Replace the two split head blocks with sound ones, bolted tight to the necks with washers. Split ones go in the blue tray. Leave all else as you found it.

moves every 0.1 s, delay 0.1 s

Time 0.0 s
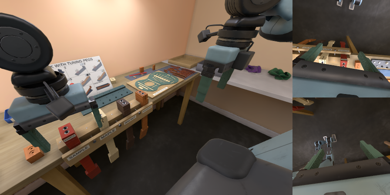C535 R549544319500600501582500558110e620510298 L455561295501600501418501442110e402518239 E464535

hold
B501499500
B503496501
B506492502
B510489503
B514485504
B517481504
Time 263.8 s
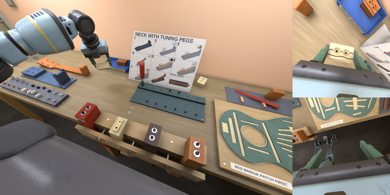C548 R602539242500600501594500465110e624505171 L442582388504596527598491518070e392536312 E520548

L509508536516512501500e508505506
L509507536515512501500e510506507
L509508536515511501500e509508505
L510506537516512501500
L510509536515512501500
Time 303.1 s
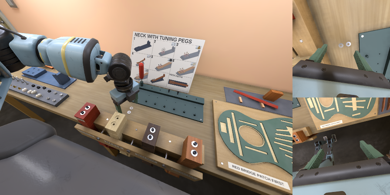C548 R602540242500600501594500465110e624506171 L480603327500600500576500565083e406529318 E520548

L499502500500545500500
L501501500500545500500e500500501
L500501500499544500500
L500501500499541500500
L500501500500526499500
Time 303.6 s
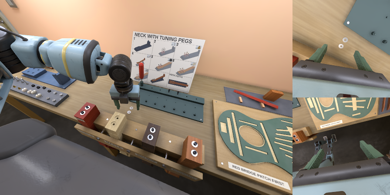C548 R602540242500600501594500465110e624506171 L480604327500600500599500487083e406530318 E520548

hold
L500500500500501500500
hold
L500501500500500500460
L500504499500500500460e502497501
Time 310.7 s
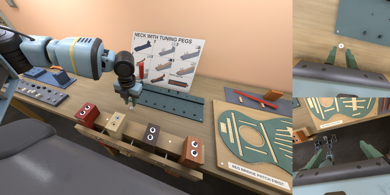C548 R602540242500600501594500465110e625506171 L482604334500600500594500465029e408531319 E520548

hold
L500504500
L500509500
L500515500
L500517500e504505502
L500515500e505504502
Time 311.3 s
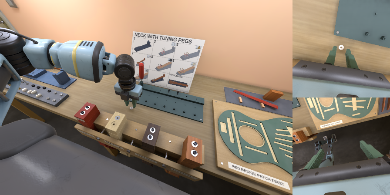C548 R602540242500600501594500465110e625506171 L482608334500600500594500465029e409533319 E520548

L500510500
L500505500
L500502500
hold
hold
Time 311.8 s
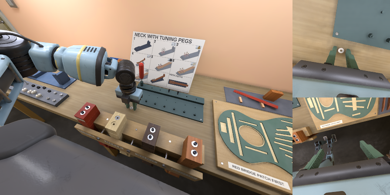C548 R602540242500600501594500465110e625506171 L482612334500600500594500465028e409534320 E520548

L500502500499500501472
hold
hold
hold
hold
hold
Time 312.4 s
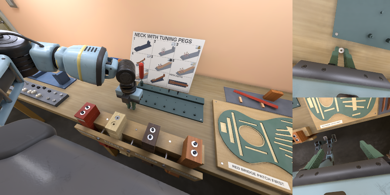C548 R602540242500600501594500465110e625506171 L483612334500600500594500465016e410534320 E520548

L499496500
L499488500500500500500
L500473500
L500462499
L500454498e496478494
L499453495e495476493
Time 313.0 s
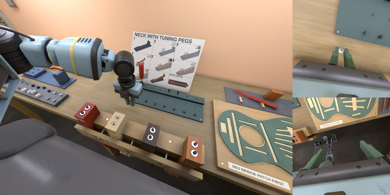C548 R602540242500600501594500465110e625506171 L482602334500600500594500465016e408530319 E520548

L496455486e494479492
L494460476e491482491
L491471466e488486490
L490480459e487489490
L489489455e488493491
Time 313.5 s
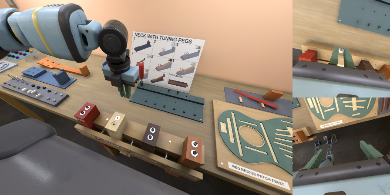C548 R602540242500600501594500465110e625506171 L480580323500600500594500465016e403519314 E520548

L489494454500500500500e489492491
L489497455
L490498459
L493504473
L497508487
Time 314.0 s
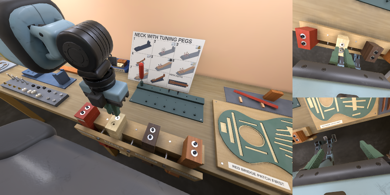C548 R602540242500600501594500465110e625506171 L474576300500600500594500465016e397516310 E520548

L499507496
hold
hold
hold
hold
L501500500
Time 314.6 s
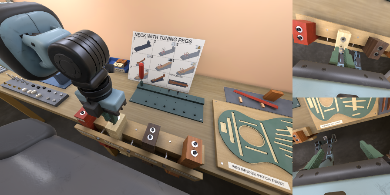C548 R602540242500600501594500465110e625506171 L473578296500600500594500466016e397517310 E520548

hold
L501500500
hold
hold
L500504500
L499508500
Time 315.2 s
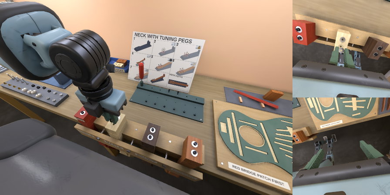C548 R602540242500600501594500465110e625506171 L473578296500600500594500465016e397517310 E520548

L499511500
L500512500
L500511499
L500508500
L500504500
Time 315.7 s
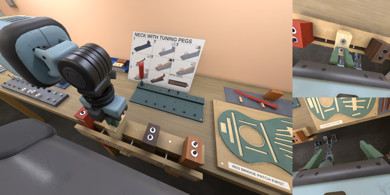C548 R602540242500600501594500465110e625506171 L473584296500600500594500465016e397519311 E520548

L500501500
hold
hold
L500501500500500500510
L500501500500500500507
hold
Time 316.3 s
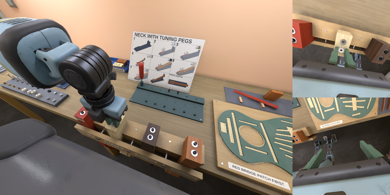C548 R602540242500600501594500465110e625506171 L473584296500600500594500465025e397520311 E520548

hold
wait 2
L499496500500500501492e501493498
L499492500
L501489500
L500490500500496500500
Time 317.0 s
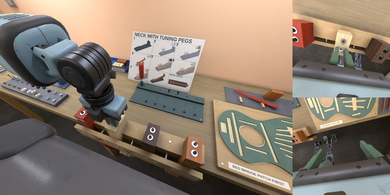C548 R602540242500600501594500465110e625506171 L473583296500600500594500465015e398518311 E520548

L500493501500478500500
L500497500500459500500
L500498500501450500500e500492497
L500498500501448500500e500488495
L500498500500448500500
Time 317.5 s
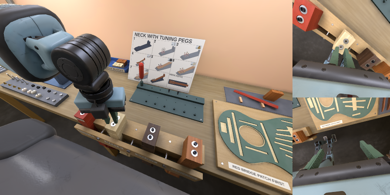C548 R602540242500600501594500465110e625506171 L473579296500600500599500516015e397515309 E520548

L500499500500448500500e500500500
L500498500501447500500
L500498500501447500500
L500499500500448500500e500499499
L501499501500451500500e501502501
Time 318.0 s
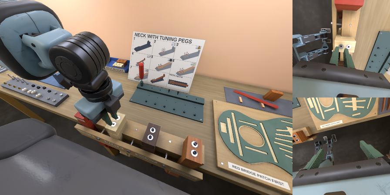C548 R602540242500600501594500465110e625506171 L473579296500600500542500591015e397513308 E520548

L505499505500467500500
L511499511500483500500
L520500520500487500500
L528501529500485500500
L533501534500483500500
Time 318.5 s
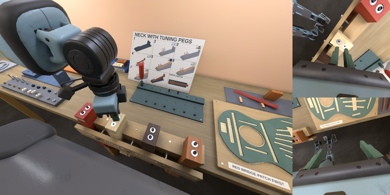C548 R602540242500600501594500465110e625506171 L478578301500600500487500599015e402512311 E520548

L535500535500482500500
L535500536500481500500e536497510
L536500536501481500500e537496508
L535500536501481500500e537498507
L535500536501481500500e537502507
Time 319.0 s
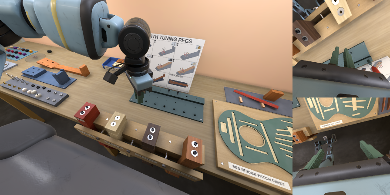C548 R602540242500600501594500465110e625506171 L496578320500600499455500589015e420511317 E520548

L535501536500482500500e539502505
L535503535500482499500
L534507535501481499500
L533512534501481500500
L532517532501481500500
